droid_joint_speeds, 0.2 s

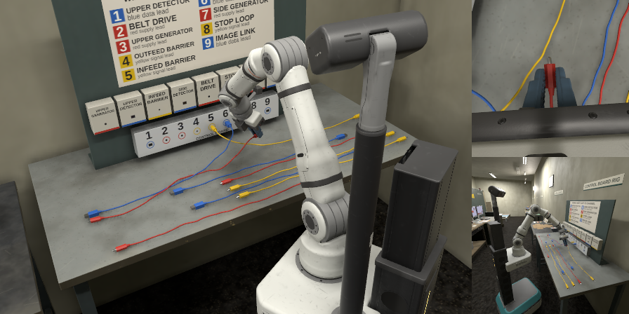R joints 26 25 105 -41 47 100, 504 -333 86, -7 -49 -87, -99 14 0, 13. Torso joints 428. Base. Camera -336 871 936, 52 -66 -54, -81 -59 -6

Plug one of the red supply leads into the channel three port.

[-0.19, -0.14, 0.07, 0.01, -0.19, -0.47, 1.00, 0.000, 0.000, 0.000, 0.00]
